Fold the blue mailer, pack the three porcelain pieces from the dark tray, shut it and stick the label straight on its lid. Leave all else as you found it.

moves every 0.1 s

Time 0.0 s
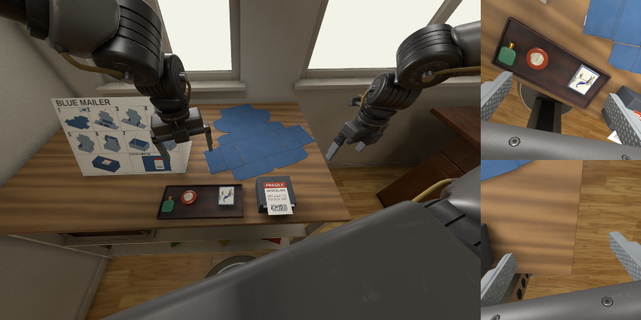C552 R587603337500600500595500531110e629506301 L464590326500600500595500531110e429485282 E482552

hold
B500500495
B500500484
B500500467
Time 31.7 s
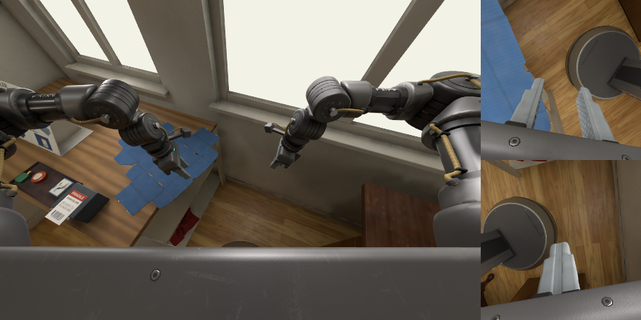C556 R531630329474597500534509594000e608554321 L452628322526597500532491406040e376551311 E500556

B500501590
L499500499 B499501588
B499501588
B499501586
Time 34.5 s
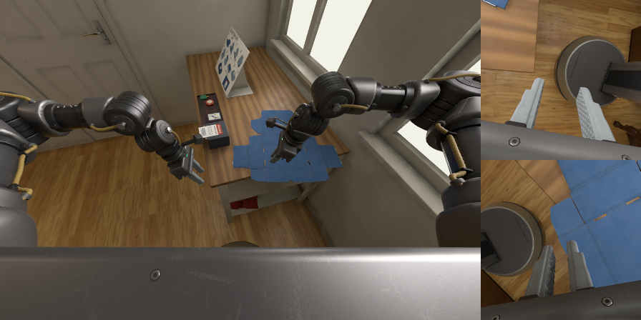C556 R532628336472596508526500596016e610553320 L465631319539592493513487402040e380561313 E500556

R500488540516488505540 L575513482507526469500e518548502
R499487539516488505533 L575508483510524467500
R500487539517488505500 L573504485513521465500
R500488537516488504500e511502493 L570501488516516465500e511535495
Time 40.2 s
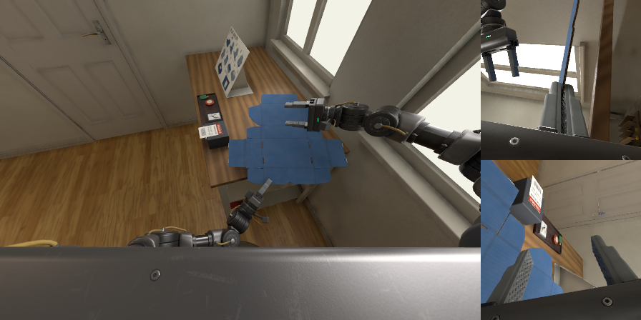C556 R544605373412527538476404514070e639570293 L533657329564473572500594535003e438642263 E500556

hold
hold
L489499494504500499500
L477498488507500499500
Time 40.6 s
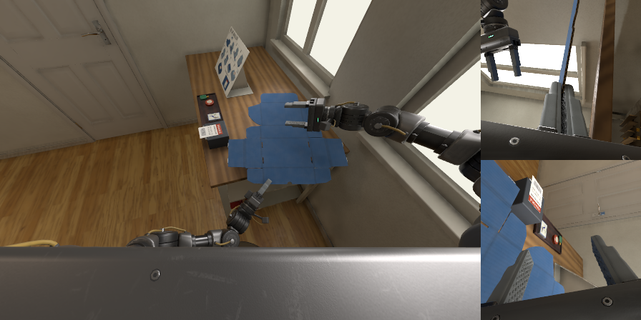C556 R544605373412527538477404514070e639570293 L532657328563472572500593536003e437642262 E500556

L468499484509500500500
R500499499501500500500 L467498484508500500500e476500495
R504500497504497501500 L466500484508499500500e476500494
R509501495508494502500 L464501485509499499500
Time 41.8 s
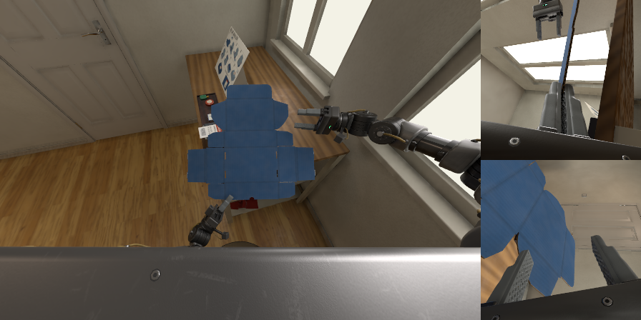C556 R555606367403510523485403480070e640574289 L490661313563453562499579561003e413642250 E500556

R506510495510492503500 L466505491504499499500
R500519496509493503500 L469504492504499499500
R497526497509493503500 L480503495
R496527497509493503500
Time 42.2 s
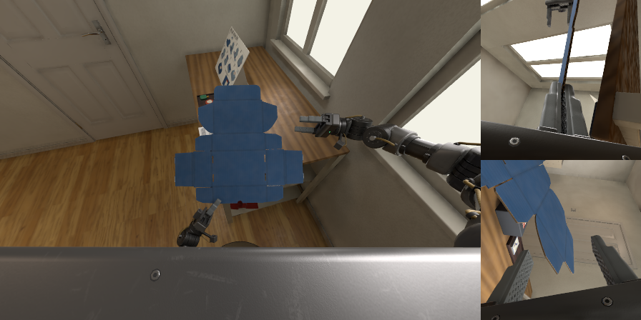C556 R556612366401504514491406466070e637579292 L478663310562450561499577564003e410642245 E500556

R496526498509493502500
R496526497509493502500 L500499500501500500500
R496526497509493502500
R496526497508494502500
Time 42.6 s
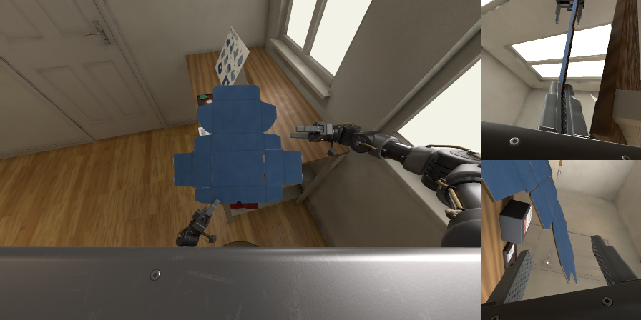C556 R555621365400500506497410456070e629586296 L478663310562450560499577564003e410642245 E500556

R498516499505496502500
R499507499
hold
hold
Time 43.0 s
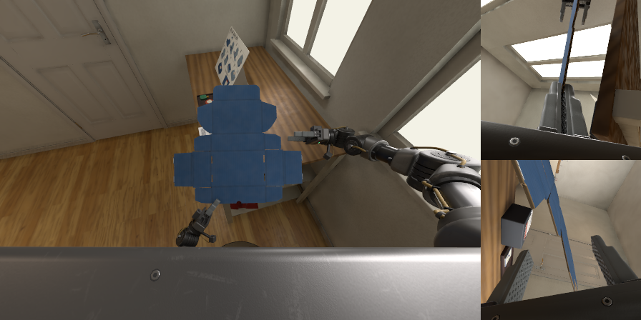C556 R554627364400498501501413450070e626589298 L478663309562450560499577564003e410642244 E500556

hold
hold
hold
R500500501
hold
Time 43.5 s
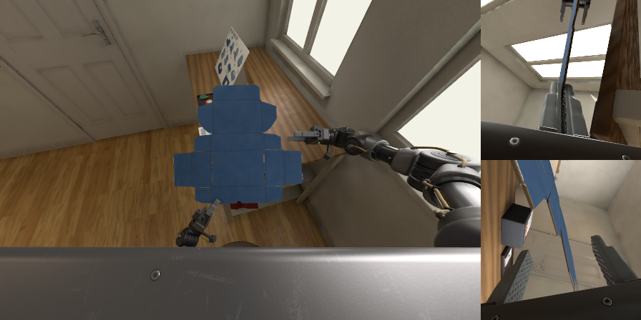C556 R554627364400498501501413450070e626589298 L478663310562450560499577564003e410642245 E500556

hold
hold
R488500500500498499470
R476500500501497498500
R466500501501495497500
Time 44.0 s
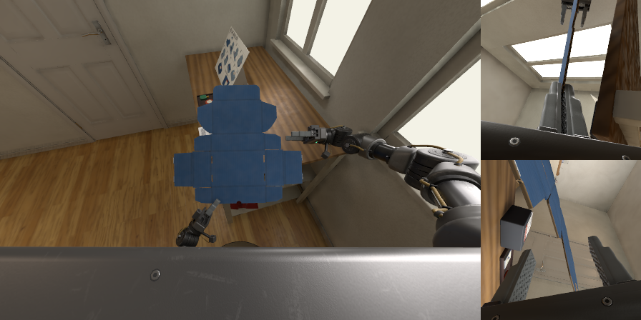C556 R550627365400499499501413450057e624589300 L478663310562450560499576564003e410642245 E500556

R466501501500495497500
R467500501500495497500
R468501500500496497485
R468500500500496497500
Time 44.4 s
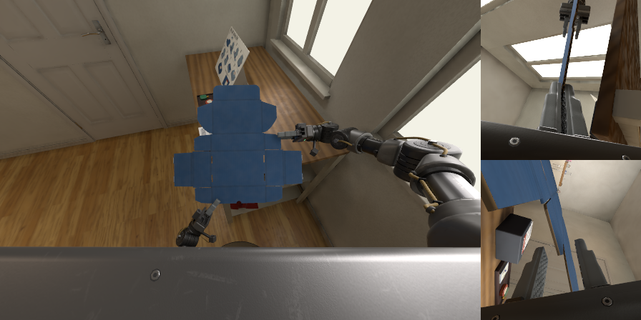C556 R537627365400503493501413450027e618587306 L478663310562450560499577564003e410642245 E500556

R468500500500496497500
R468500500500496497500
R470501500500496498500
R480501500
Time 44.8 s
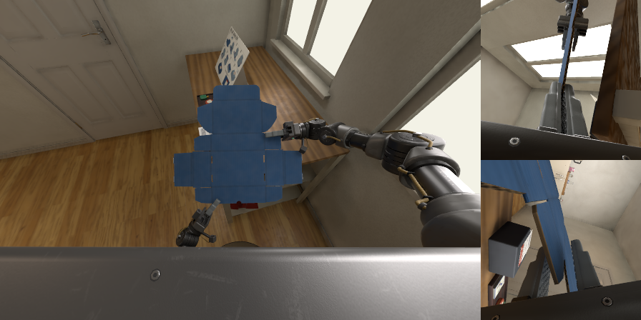C556 R525627365401506488501413450025e611586312 L478663310562450560499577564003e410642245 E500556

hold
hold
R501500499500500500475
hold
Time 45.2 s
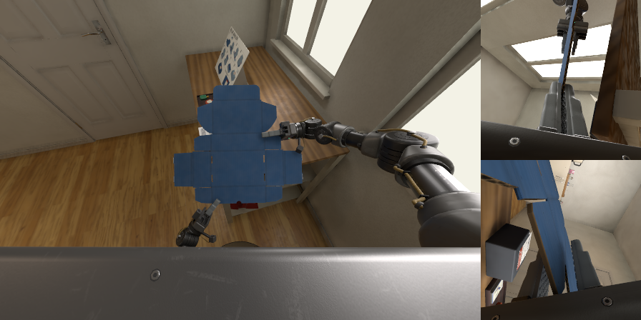C556 R523627365401507487501413450025e609586312 L478663310562450560499576564003e410642245 E500556

hold
hold
hold
hold
hold
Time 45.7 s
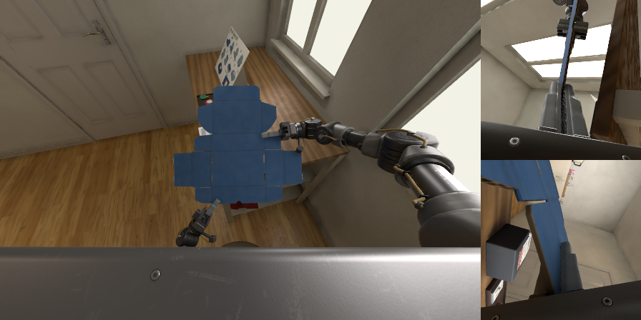C556 R523627365401507487501413450003e609586312 L478663310562450560499576564003e410642245 E500556

hold
R499500500506500500500 L500496500492500499500e478492500
R499500500512500500500 L500494499482500499500
R499501500516500500500 L499492498476500499500
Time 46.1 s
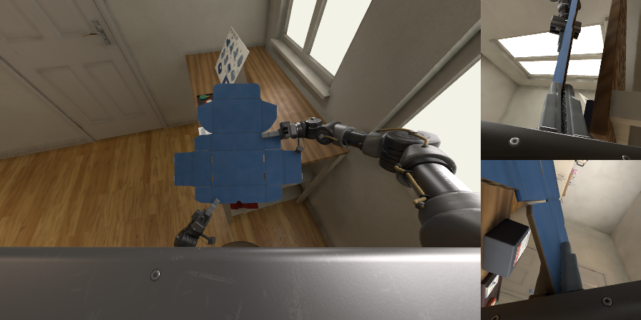C556 R523627365401508488501419442003e610585312 L478662309562459567499585552003e402640245 E500556

R498502499516499500500 L499493498476500499500
R499504500514499500500 L500493500476500499500
R499505501513499500500 L500493501476500499500
R499507502511499500500 L500493503476500499500
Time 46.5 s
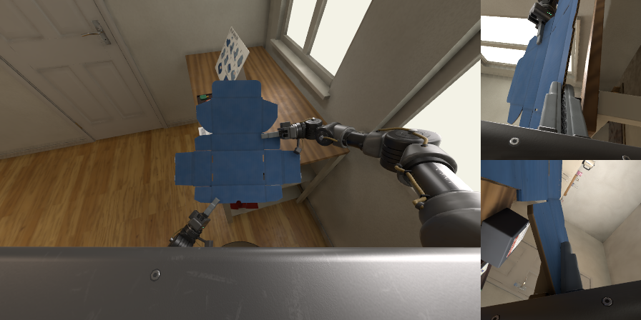C556 R523629366401509490501430428003e610585313 L478660309562482577500597523003e388633246 E500556

R498508502511499499500 L499493505476500499500
R498509502510499499500 L499493506475500499500e477483510
R498509501510499499500 L499492506475500499500
R498510501510499499500 L500493506475500499500
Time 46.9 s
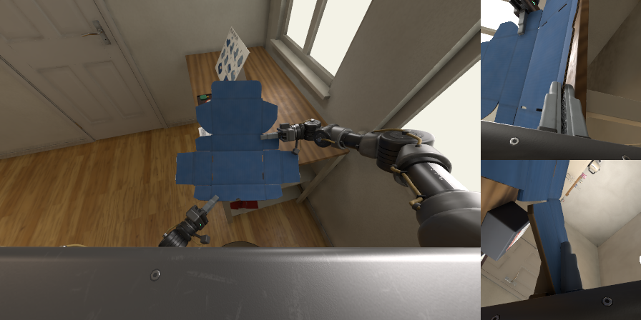C556 R523631367401510491501439421003e608586313 L477658310562505578500600494003e379627248 E500556

R498510502510499499500 L500493506476500500500
R498510502509499500500 L500494509476499500500
R498510502508499500500 L500495511476500499500
R498510503507499500500 L500496513475500499500
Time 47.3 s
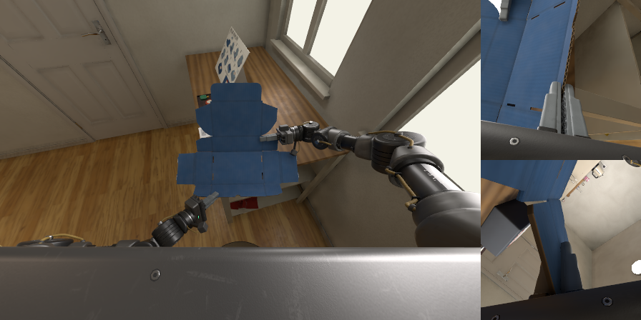C556 R522635369401511492501449414003e605588314 L477655313562532571501591458003e374621254 E500556

R498510503507499499500 L500495514476500499500e487476539
R498511503506499499500 L500495514476500499500e488471545
R498511502506499499500 L500495514476500499500e489465550
R497511502506499500500 L500495514476500499500e492459552
